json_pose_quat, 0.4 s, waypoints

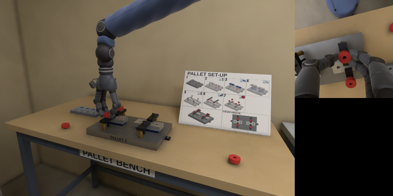R 560 -291 959, 0 0 -100, 55 84 0, 27, tips 0 -25 176, 15 25 177, -15 24 177. Base. Camera -187 -543 1239, 96 10 -26, 10 -99 1
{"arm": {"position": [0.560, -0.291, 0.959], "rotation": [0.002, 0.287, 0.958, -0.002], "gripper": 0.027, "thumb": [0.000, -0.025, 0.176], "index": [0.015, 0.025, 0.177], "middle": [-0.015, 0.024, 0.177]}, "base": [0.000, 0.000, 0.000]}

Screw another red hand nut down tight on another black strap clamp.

{"arm": {"position": [0.560, -0.290, 0.958], "rotation": [0.001, 0.326, 0.945, -0.001], "gripper": 0.013, "thumb": [0.000, -0.005, 0.168], "index": [0.015, 0.011, 0.172], "middle": [-0.015, 0.007, 0.171]}}
